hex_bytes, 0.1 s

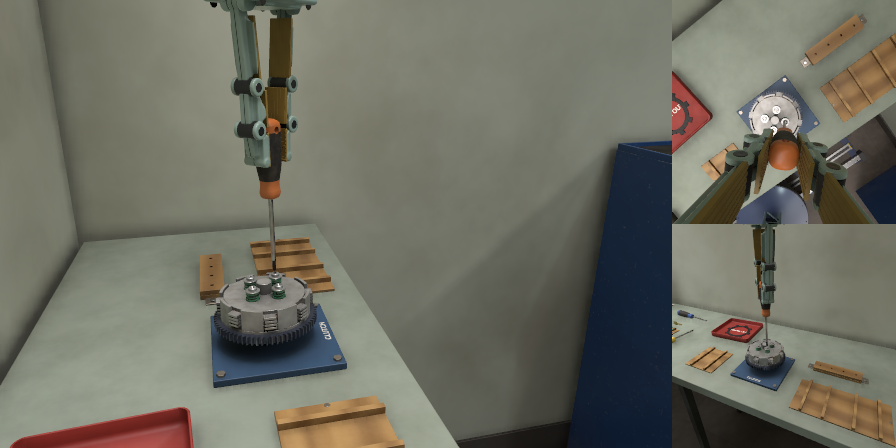R -86 119 665, -1 100 0, 51 0 86, 31. Base. Camera 395, 0 32 95, 100 0 0

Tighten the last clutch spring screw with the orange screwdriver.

8008008008007FE604E10800800800
